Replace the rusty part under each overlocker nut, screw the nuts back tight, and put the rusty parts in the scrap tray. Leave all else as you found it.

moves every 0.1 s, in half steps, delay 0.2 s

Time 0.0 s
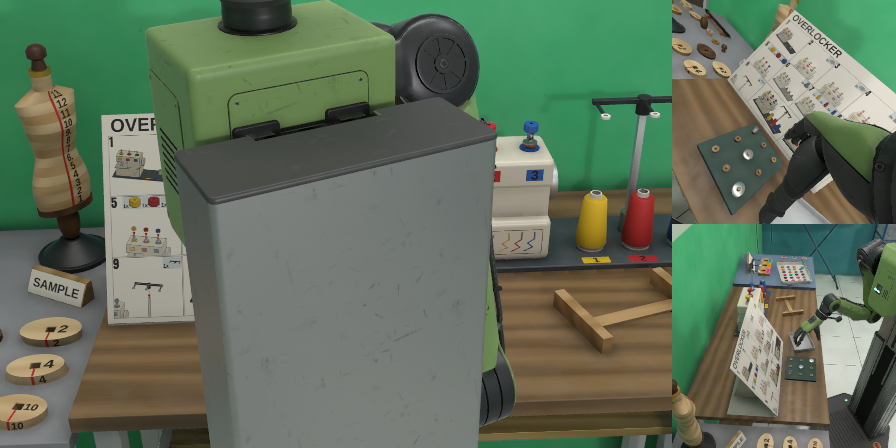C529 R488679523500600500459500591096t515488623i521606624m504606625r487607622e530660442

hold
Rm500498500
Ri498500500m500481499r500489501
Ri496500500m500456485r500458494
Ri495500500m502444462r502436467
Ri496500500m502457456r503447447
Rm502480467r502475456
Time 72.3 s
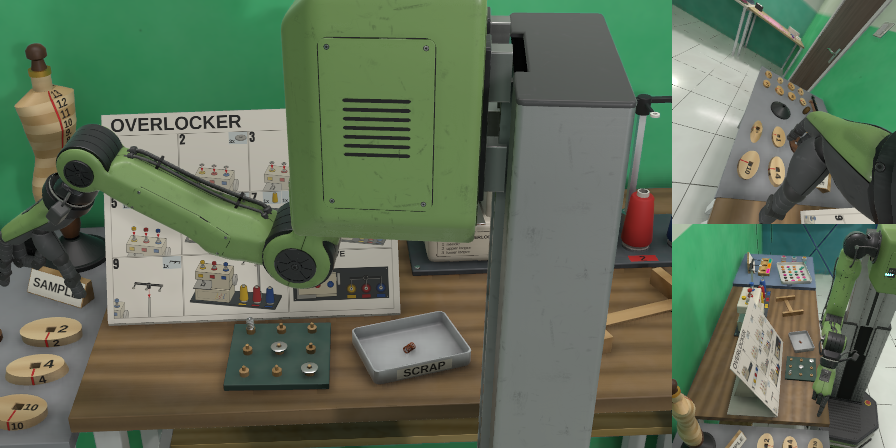C529 R391668510500600500405500530072t515488623i515606624m506543574r490540566e483648499

R507496500 B517501514
B507501506
hold
hold
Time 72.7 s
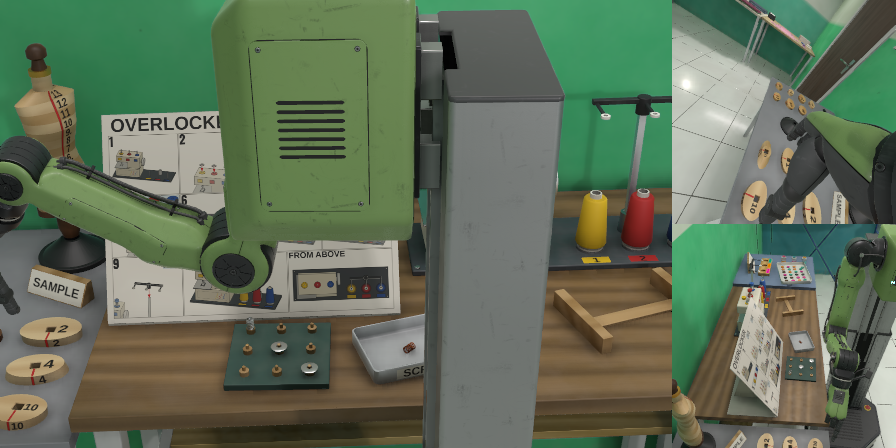C529 R374668502500600500403500523072t515488623i515606624m506543574r490540566e466648498

hold
hold
hold
hold
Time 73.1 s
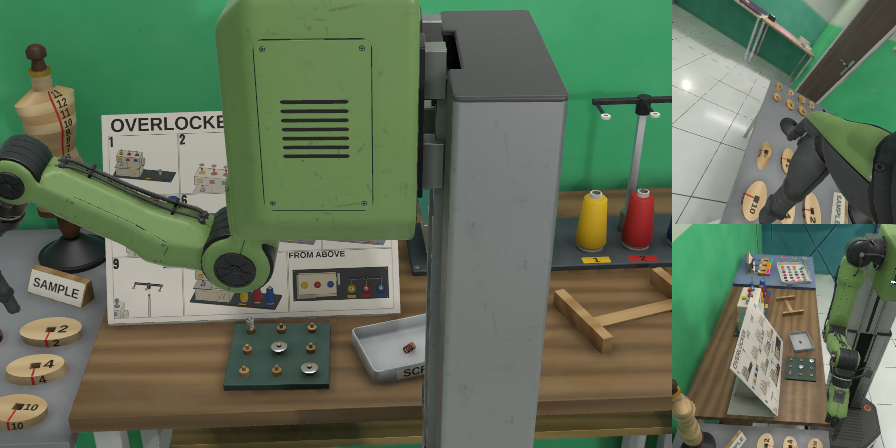C529 R375668502500600500403500523072t515488623i515606624m506543574r490540566e466648498

hold
R512502501t500510501i500496501 B500500500
R525504504500502500500t500517502i499488502
R550510510500506500500t500516501i499488501
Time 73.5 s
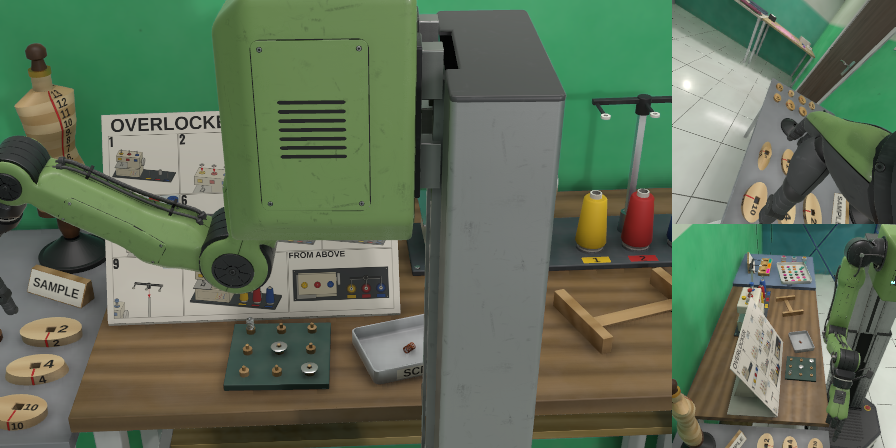C529 R374668502500600500403500523072t515488623i515606624m506543574r490540566e466648497

R572514515500510500500t500513500i500486500
R593520520500512500500t500511500i500488500
R602524525500514500500t500513500i500487500
R605526530500516500500t500513500i500487500
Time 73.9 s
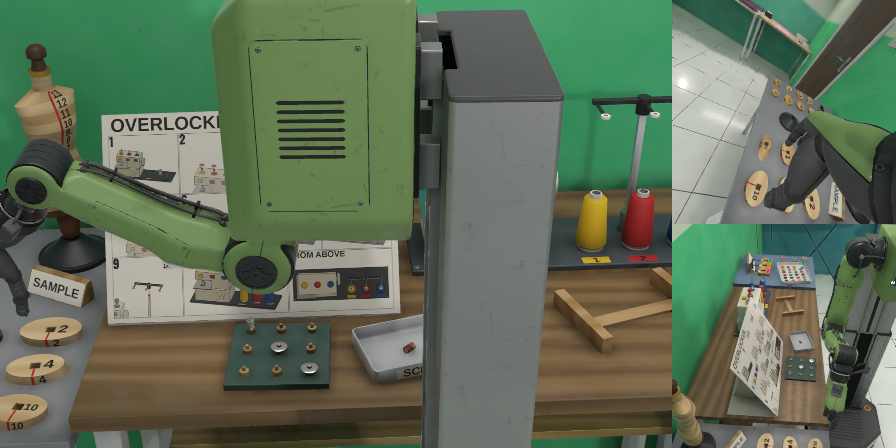C529 R383670504500600500404500527048t515505624i515592625m506543574r490540566e475650500

R603526533500518500500t500511500i500488500
R602528535500516500500t500509500i500488500
R601530539501516498500t500498500i500498500
R598530543501512498500t501504499i501494499m500500498r500500498
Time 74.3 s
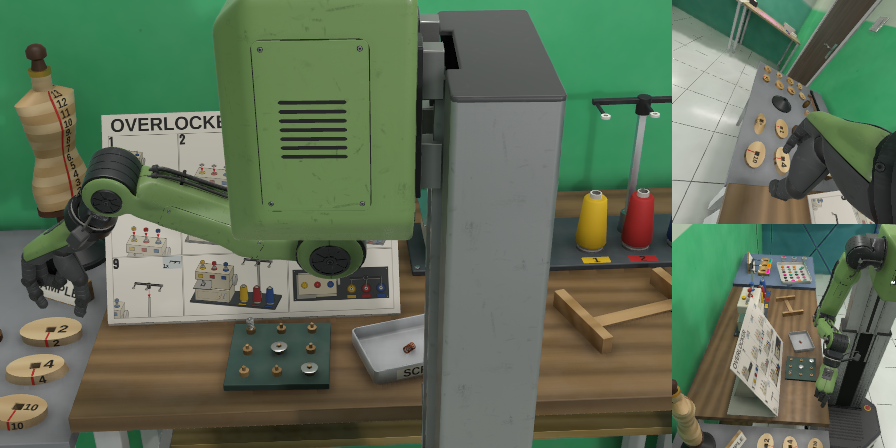C529 R404675510499600500407499537025t515519624i515576625m506543574r490540566e498649509

R597530544500510500500t500503500i500497500m499500500r500500501
R595532547500502500500t500504500m500500501r500500501
R591532549500492500500t500499500i500501500m500500501r500500501
R577528544500480500500t500505499i500495499m500500499r500500499
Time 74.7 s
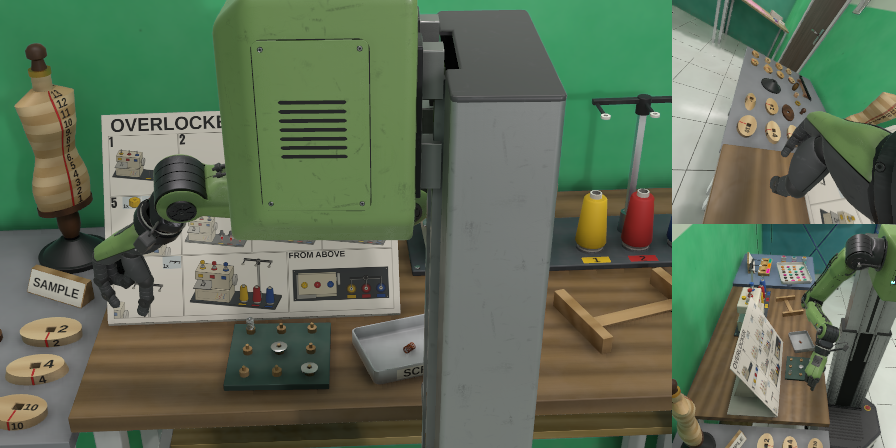C529 R425681518500600500411500545018t515524624i515569625m506543573r490540565e520638524

R559524535500470500500t500501500i500499500m500501500r499500500
R541518526500464500500t500504500i500497500m500500499r500500499
R529514517500462500500t500505499i500495499m500500497r500500497
R522510514500462500500t500499500i500501500m500500501r500500501
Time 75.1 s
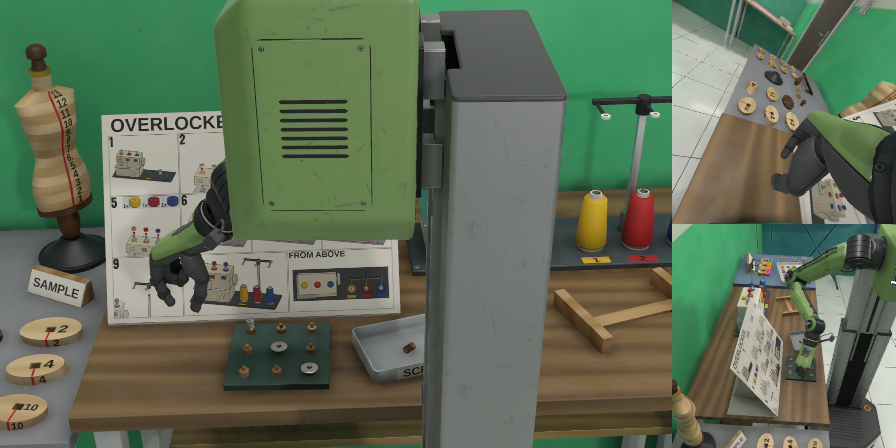C529 R441687527499600500406499534013t515527624i515567625m506543573r490540566e530615545

R520508513501460498500r500500501
R519508512500460500500m500500502
R519510512500460500500m500500501
R521512516500460500500
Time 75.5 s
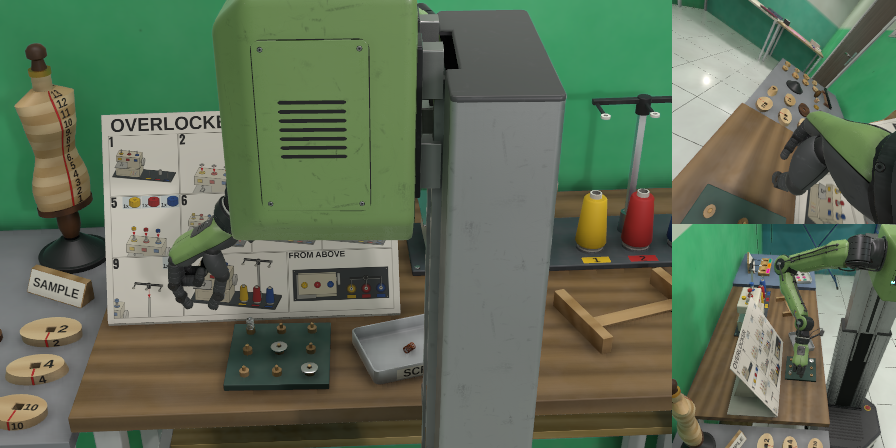C529 R446689531500600500400500507012t515528624i515567625m506543574r490540566e526600556

R525514519500462500500
R535524527500470500500
R544532534500482500500
R544538531500502500500
